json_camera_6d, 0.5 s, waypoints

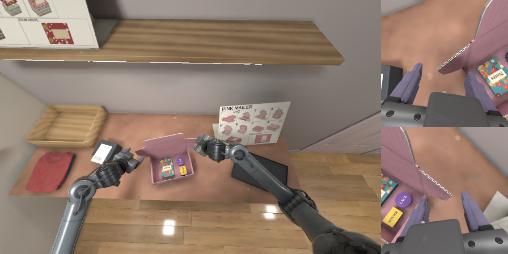R 35 82 743, -36 -7 93, 58 -80 16, 58. L -289 145 708, 8 -17 98, 86 50 1, 76. Base. Camera 877, 0 -49 -87
{"right": {"position": [0.035, 0.082, 0.743], "rotation": [-0.732, -0.598, -0.327, 0.579, -0.799, 0.163], "gripper": 0.058}, "left": {"position": [-0.289, 0.145, 0.708], "rotation": [0.496, -0.848, -0.184, 0.864, 0.503, 0.015], "gripper": 0.076}, "base": [0.000, 0.000, 0.000]}

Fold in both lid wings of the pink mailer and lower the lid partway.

{"right": {"position": [-0.003, 0.072, 0.751], "rotation": [-0.732, -0.598, -0.326, 0.580, -0.798, 0.163], "gripper": 0.076}, "left": {"position": [-0.262, 0.122, 0.722], "rotation": [0.496, -0.848, -0.184, 0.865, 0.502, 0.016], "gripper": 0.076}, "base": [0.000, 0.000, 0.000]}
